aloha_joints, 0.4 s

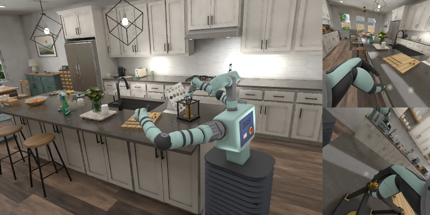R joints 84 58 -42 44 149 -121 -27, 597 -340 204, 1 1 -100, 22 98 1, 15, tips 13 27 104, 20 54 105, 5 54 105. L joints 54 88 -31 100 116 -51 69, 562 301 250, 18 -75 -64, -97 -23 0, 13, tips 13 -21 104, 13 -58 106, 6 -37 62. Torso joints 256. Base. Camera -470 1226 786, 64 -70 -31, -75 -66 -6
[0.940, 1.536, -0.538, 1.750, 2.018, -0.890, 1.212, 0.17, 0.013, -0.021, 0.104, 0.013, -0.058, 0.106, 0.006, -0.037, 0.062, 1.463, 1.020, -0.738, 0.762, 2.607, -2.104, -0.475, 0.18, 0.013, 0.027, 0.104, 0.020, 0.054, 0.105, 0.005, 0.054, 0.105, 0.256, 0.000, 0.000, 0.000]

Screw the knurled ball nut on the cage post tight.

[0.938, 1.535, -0.537, 1.748, 2.020, -0.890, 1.209, 0.16, 0.013, -0.021, 0.104, 0.014, -0.057, 0.106, 0.006, -0.037, 0.062, 1.323, 1.244, -0.768, 1.258, 2.219, -1.555, 0.040, 0.00, 0.014, 0.037, 0.101, 0.019, 0.049, 0.104, 0.005, 0.048, 0.103, 0.256, 0.000, 0.000, 0.000]
